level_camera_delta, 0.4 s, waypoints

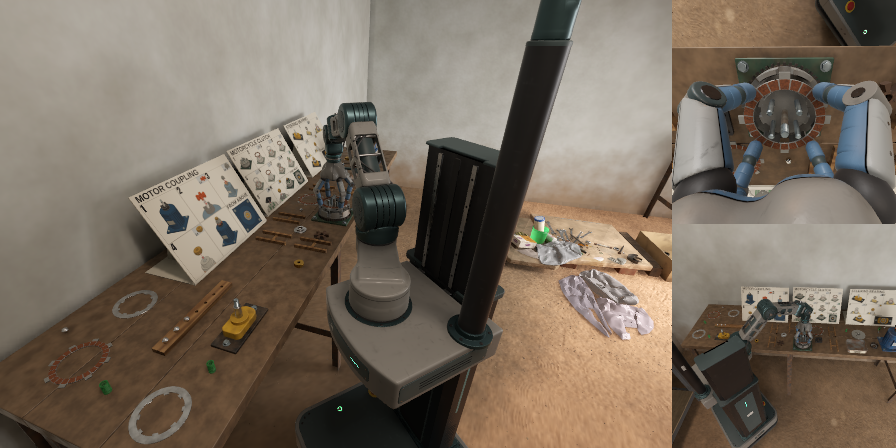R -10 540 1185, 0 100 0, -90 0 -43, 100, tips 0 -59 158, 60 0 157, 0 60 158, -59 0 158. Base. Camera 617, 0 49 87, 100 1 0

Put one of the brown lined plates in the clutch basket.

R500510500500500500485t500515498i478500497m500478497r522500497 B500500500
